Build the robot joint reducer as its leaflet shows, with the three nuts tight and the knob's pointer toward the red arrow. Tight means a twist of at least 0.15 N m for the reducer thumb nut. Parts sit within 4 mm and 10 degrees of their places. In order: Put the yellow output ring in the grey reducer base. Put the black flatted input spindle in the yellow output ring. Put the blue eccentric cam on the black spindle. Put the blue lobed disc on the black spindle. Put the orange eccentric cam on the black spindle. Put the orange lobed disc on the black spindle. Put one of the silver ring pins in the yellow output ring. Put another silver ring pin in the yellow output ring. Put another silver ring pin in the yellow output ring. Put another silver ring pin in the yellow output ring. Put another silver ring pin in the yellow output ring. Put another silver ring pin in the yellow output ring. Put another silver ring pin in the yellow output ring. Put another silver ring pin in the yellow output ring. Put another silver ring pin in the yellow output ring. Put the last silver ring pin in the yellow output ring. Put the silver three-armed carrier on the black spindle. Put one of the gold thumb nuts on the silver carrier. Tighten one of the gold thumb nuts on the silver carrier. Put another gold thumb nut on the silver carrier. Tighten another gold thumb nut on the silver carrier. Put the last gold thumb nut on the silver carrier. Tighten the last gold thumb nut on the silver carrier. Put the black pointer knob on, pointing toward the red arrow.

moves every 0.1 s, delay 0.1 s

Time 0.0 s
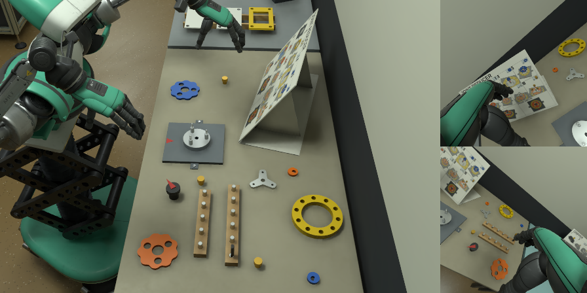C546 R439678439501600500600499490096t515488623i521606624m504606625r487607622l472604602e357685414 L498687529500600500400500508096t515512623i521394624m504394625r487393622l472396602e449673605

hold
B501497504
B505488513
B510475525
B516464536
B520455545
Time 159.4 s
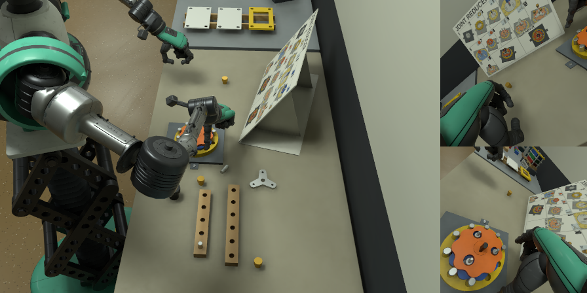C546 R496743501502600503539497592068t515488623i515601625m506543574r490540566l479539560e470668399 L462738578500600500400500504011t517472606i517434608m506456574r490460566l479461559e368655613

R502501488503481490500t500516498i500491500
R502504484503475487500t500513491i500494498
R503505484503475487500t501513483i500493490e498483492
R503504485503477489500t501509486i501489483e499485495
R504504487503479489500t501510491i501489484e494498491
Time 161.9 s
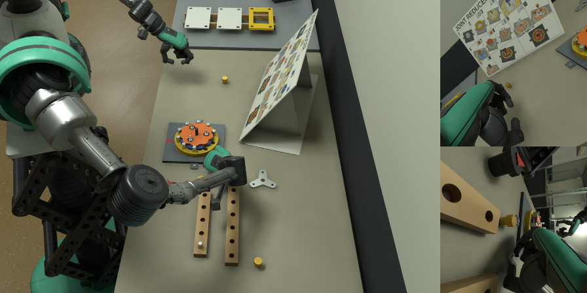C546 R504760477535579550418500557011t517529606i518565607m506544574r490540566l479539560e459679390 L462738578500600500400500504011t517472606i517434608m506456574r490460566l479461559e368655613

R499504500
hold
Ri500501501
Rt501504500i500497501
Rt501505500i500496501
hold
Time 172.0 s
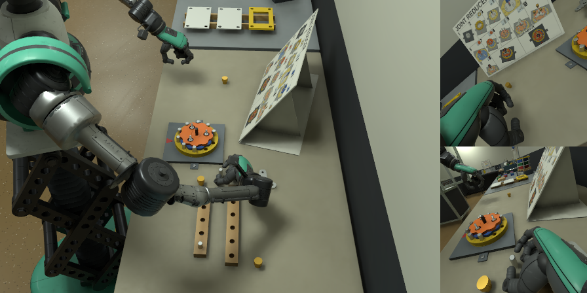C546 R500756473431564533542498591015t517525606i517569608m506543574r490540566l479539559e463685401 L462738578500600500400500504011t517472606i517434608m506456574r490460566l479461559e368655613

R508492497
R510490495
R510490495
R508489496
R504489498
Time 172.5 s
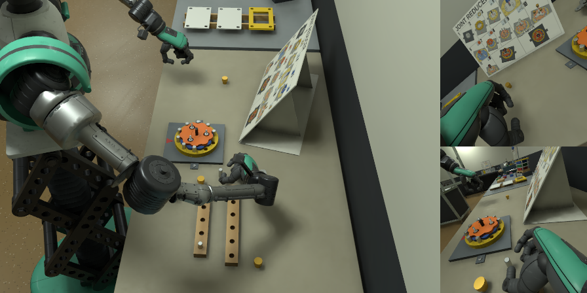C546 R504752471431564533542498591015t517525606i517569608m506543574r490540566l479539559e464683401 L462738578500600500400500504011t517472606i517434608m506456574r490460566l479461559e368655613

R502492499
hold
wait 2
Rt500499501i500501502
Rt501494509i500508511m499501512
Rt501482517i501522517m498510532
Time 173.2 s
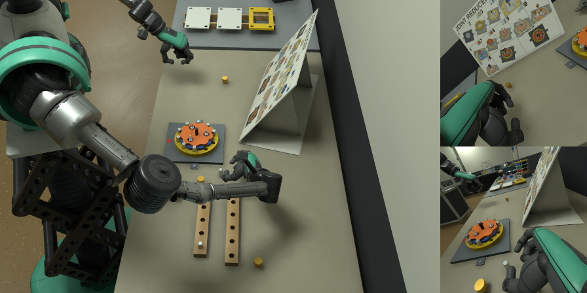C546 R505749471431564533542498591016t517525606i517569608m506543574r490540566l479539559e464683401 L462738578500600500400500504011t517472606i517434608m506456574r490460566l479461559e368655613

Rt501472516i504531513m499539546
Rt499472508i506523505m501559537
Rt498480500i505511500m502544518
Rt497490498i503505499m502525502
Ri502504499m500511499
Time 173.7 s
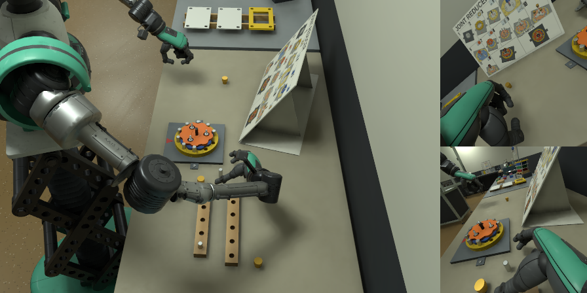C546 R505749471431564533542498591091t517492624i522602625m506595626r490540566l479539559e464683401 L462738578500600500400500504011t517472606i517434608m506456574r490460566l479461559e368655613

hold
R500499500500500499500t500507501i500494501m500496500
R499497500498500495500t500513501i500488501m500488500
R498494500496500490500t500515501i500485501m500488500
R496493500493501482500t500513500i500488500m500488500
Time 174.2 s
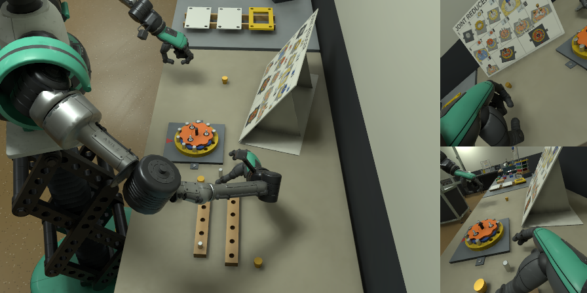C546 R505749471434568532542498591083t515498624i524596626m506596625r490540566l479539559e463680397 L462738578500600500400500504011t517472606i517434608m506456574r490460566l479461559e368655613

R494493500489501476500t500513500i500489500m500488500
R493493500487501472500t500513500i500489500m500488500e488471471
R493493501487501471500t500513500i500488500m500488500
R493493502489501473500t500511500i500488500m500488500
R493494502490500475500t500509500i500488500m500488500
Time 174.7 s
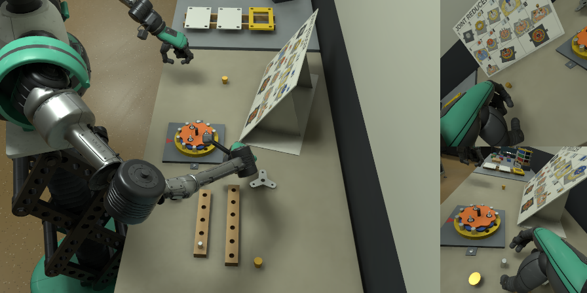C546 R503747470473595514543498590045t515517624i524577626m506578625r490540566l479539559e457667383 L462738578500600500400500504011t517472606i517434608m506456574r490460566l479461559e368654613

R495497502491500479500t500509500i500488500m500488500
R496500501494500485500t500509500i500494500m500495500
R498501500496500491500t500503500i500495500m500495500e499497498
R500501500t500504500m500497500
Rt500502499i500497499m500498499
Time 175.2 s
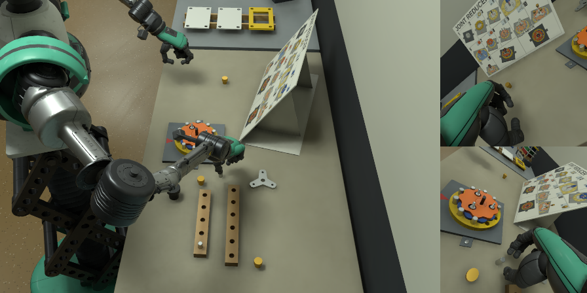C546 R502746471501600503543497590021t515528624i524564626m506565625r490540566l479539559e455664381 L462738578500600500400500504011t517472606i517434608m506456574r490460566l479461559e368655613

R500500500500500500500t500507498i499496499m500496499r500500498l500500498
Rt500501500i500499500m500499500r500499500l500499500
Rt500504500i500498500m500498500r500500499l500500499
R498503501t500506499i500497499m500497499r500500497l500501498
R496509504t500498500i501500500m500500501r500500501l500500501
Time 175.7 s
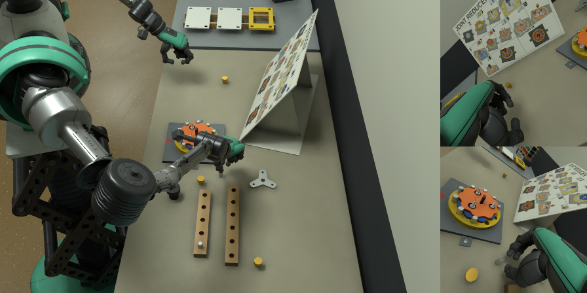C546 R502746471502600502543497590012t515533624i524560625m506562625r490540565l479539558e455664381 L462738578500600500400500504011t517472606i517434608m506456574r490460566l479461559e368655613

R495512505t500502501i500497501m500497501
R497512503i500498501m500497501
R499509501i500495500m500495500
R499504500t500505500i500494500m500495500
Rt499500500i500499500m500495500
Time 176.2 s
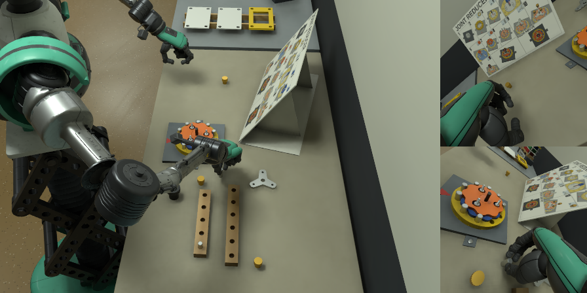C546 R500752472501600502543497590006t515535625i524557626m506557626r490540566l479539560e456667382 L462738578500600500400500504011t517472606i517434608m506456574r490460566l479461559e368655613

Rt500503499i499498499m500499499
Rt501508497i499497498m500498498r500500499l500500499
Rt501513496i499495498m500497498r500500497l501500497
Rt501509497i499496498
R500497500m500496498r500500497l501501497
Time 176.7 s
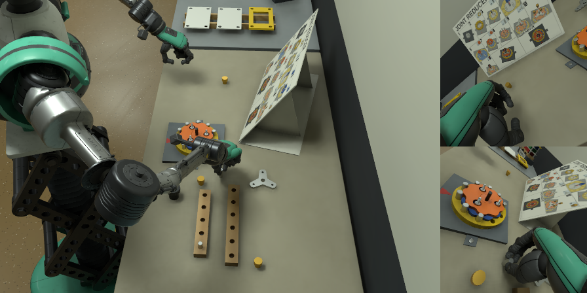C546 R500752472502600502543497590003t515537624i524555625m506556625r490540564l479539558e456667382 L462738578500600500400500504011t517472606i517434608m506456574r490460566l479461559e368655613

R500493500r500500497l501501497
R500489500i499495499r500500497
R500486501
R500486506r500500497l500500498
R498489515
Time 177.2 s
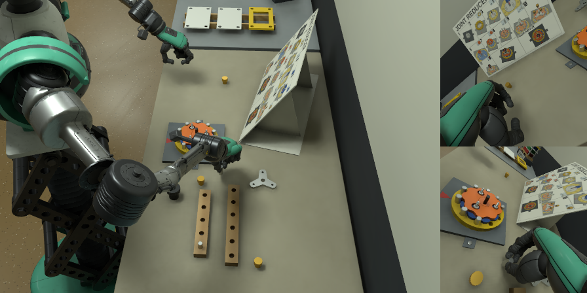C546 R500747472502600502543497590003t515537624i524555626m506556625r490540560l479540554e456665381 L462738578500600500400500504011t517472606i517434608m506456574r490460566l479461559e368655613

R495491528500499500500
R494491541500498500500i499496498r500501498l500501498e520506522
R493490548e524506529
R492489550500499500500e522509531
R493495540500499500500r499501499l500501499
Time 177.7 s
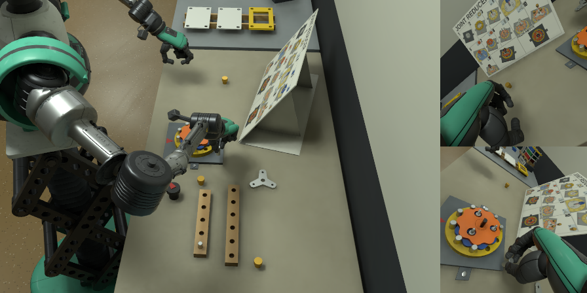C546 R498742489501600502541497591003t515537624i524555625m506556625r491540557l479541552e463667390 L462738577500600500400500504011t517472606i517434608m506456574r490460566l479461559e368655613

R496504524
R498507509t501509497r499502499
R499503502
hold
Rr500501500
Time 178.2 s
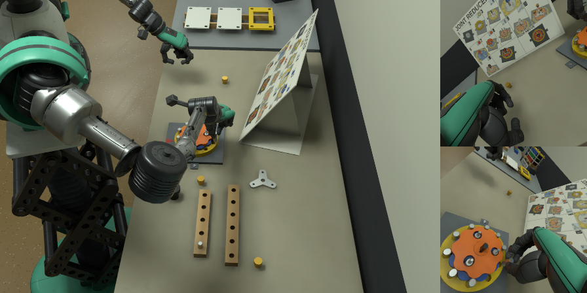C546 R496743501501600502540497592003t515537624i524555625m506556625r490542556l478542551e468671399 L462738577500600500400500504011t517472606i517434608m506456574r490460566l479461559e368655613

R500500500
R498501500
R496503500
R496504500
R497505500
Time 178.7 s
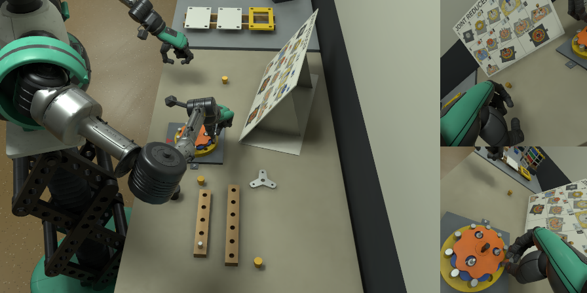C546 R495744501501600502540497592003t515537624i524555625m506556625r490543556l478542551e468672399 L462738578500600500400500504011t517472606i517434608m506456574r490460566l479461559e368655613

R499506500
R500506500
R500504500
hold
hold
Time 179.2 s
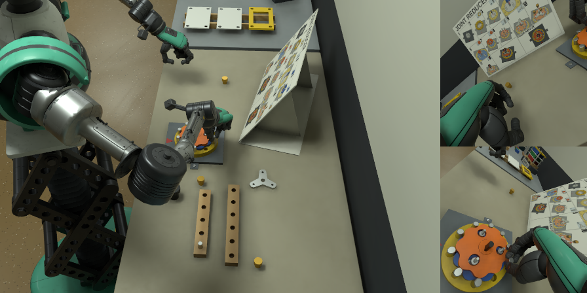C546 R495746501501600502540497592003t515537624i524555625m506556625r490543556l478542551e468673399 L462738578500600500400500504011t517472606i517434608m506456574r490460566l479461559e368655613

Rt501508498
Rt500504499i499498499m500498499
Rt500499500i500501500m500501500
hold
Rt500499500i500502500m500502500
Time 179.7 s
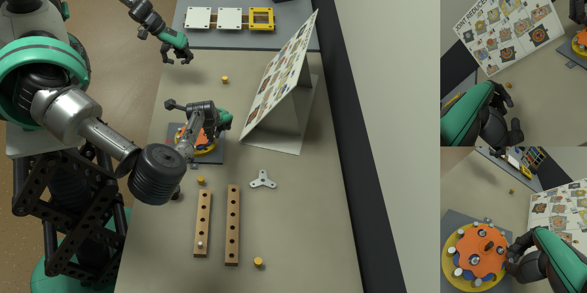C546 R495746501501600502540497592005t515536624i524557625m507557625r490543556l478542551e468673399 L462738578500600500400500504011t517472606i517434608m506456574r490460566l479461559e368655613

Rt500498500i500502500m500502500
Rt500497500i500503500m500503500
Ri500503500m500503500
Rr500500503l500499501
Rr500499504l500498505
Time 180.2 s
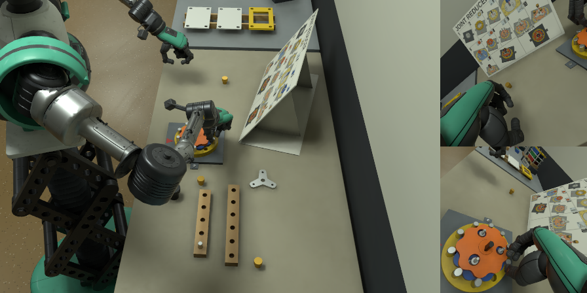C546 R495746501501600502540497592013t515533624i524561625m507561625r490543557l478541551e468673399 L462738578500600500400500504011t517472606i517434608m506456574r490460566l479461559e368655613

Rr500498507l500499504
R500497500l501499506
R500492500r500500503
R500489500r500500502l501499504
R500488500t500499500i500501500r500500502l500500502
